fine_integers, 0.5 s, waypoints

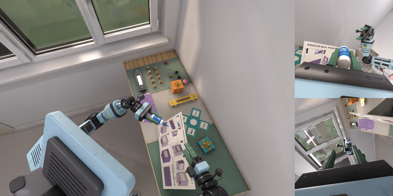R 527 -94 413, 23 93 -28, -21 -24 -95, 52. L 525 117 344, 36 -93 -4, -88 -35 32, 31. Base. Camera 342 -118 1142, 24 42 -87, 81 -58 -6
52719,-9437,41259,-18227,3546,-672,5223,52492,11692,34381,15895,-7433,12186,3133,0,0,0

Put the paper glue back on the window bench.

52120,-8146,41024,-18223,3540,-675,5275,49936,2005,40030,13353,-7624,12871,2641,1,-3,0
